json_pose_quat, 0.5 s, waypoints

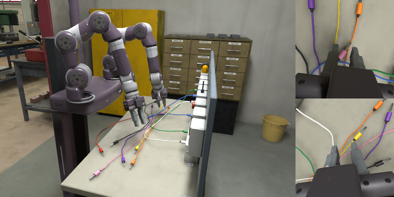R 344 -151 123, 35 -21 -91, -62 -79 -6, 27. L 370 252 67, 12 40 -91, 99 4 15, 27. Base. Camera 615 -1034 591, -24 91 -35, 96 27 2
{"right": {"position": [0.344, -0.151, 0.123], "rotation": [0.039, 0.922, -0.325, 0.206], "gripper": 0.027}, "left": {"position": [0.370, 0.252, 0.067], "rotation": [0.092, -0.664, -0.717, -0.193], "gripper": 0.027}, "base": [0.000, 0.000, 0.000]}

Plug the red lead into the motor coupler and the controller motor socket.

{"right": {"position": [0.310, -0.268, 0.068], "rotation": [0.087, 0.880, -0.426, 0.192]}, "left": {"position": [0.325, 0.277, 0.070], "rotation": [0.174, -0.472, -0.858, -0.100]}}
